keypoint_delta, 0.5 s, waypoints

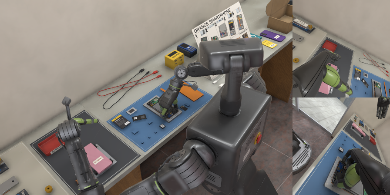R 24 1138 1152, 0 100 -3, -72 -2 -70, 22, tips 17 21 106, 17 72 108, 6 45 64, -10 41 58, -22 41 52. L -323 920 918, 47 56 68, 88 -38 -29, 96, tips 15 12 123, 21 -106 124, 4 -106 125, -13 -107 122, -28 -104 102. Base. Camera 1148, -5 66 75, 100 8 0

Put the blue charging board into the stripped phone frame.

R500493500503500504496499497t499499500i499502500m500500502r500500501l500500501 L500500500 B500500500
